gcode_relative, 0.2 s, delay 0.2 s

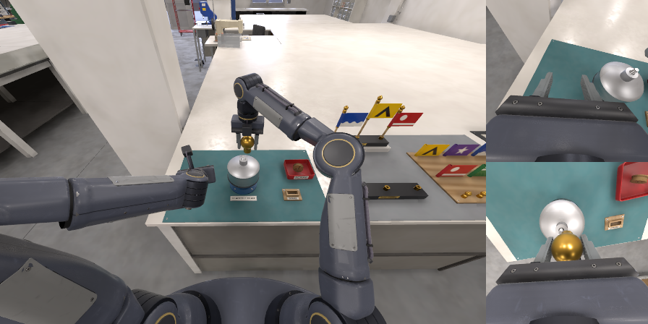R 571 -17 235, 0 -1 -100, -10 -99 1, 53. L 476 160 202, 80 17 -57, 21 -98 0, 56. Base. Head 0 45. Camera 54 1 664, 71 0 -71, 0 -100 0

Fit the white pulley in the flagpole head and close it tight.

T1 G91 G1 X-0.4 Y1.3 Z-8.0 A0.2 B-0.2 C0.2 S42.7
T2 G91 G1 X-0.1 Y0.6 Z-0.1
